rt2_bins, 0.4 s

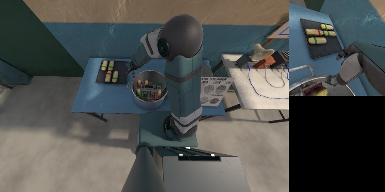R 487 277 250, -5 -4 -100, 85 53 -6, 37, tips 15 11 124, 15 82 125, 6 44 74. Base. Head 0 66. Camera 0 173 890, 41 0 -91, 0 -100 0

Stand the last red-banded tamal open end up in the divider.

0 134 171 128 110 113 180 158 128 128 128 128 128 128 128 128 128 128 128 128 128 128
